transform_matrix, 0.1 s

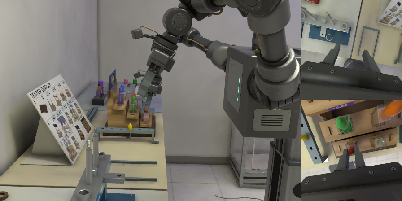R 457 -314 121, 22 0 -98, 1 -100 0, 16. L 455 291 333, 43 0 -90, 0 -100 0, 62. Base. Camera 416 1228 529, 2 -97 -24, -100 -2 2
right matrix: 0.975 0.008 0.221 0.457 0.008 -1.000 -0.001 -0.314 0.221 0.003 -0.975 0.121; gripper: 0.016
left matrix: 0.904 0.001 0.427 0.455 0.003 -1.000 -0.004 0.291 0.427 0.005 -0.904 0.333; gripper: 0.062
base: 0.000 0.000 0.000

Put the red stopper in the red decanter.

right matrix: 0.978 0.007 0.210 0.457 0.008 -1.000 0.000 -0.316 0.210 0.002 -0.978 0.104; gripper: 0.000
left matrix: 0.905 0.001 0.425 0.457 0.002 -1.000 -0.003 0.290 0.425 0.004 -0.905 0.332
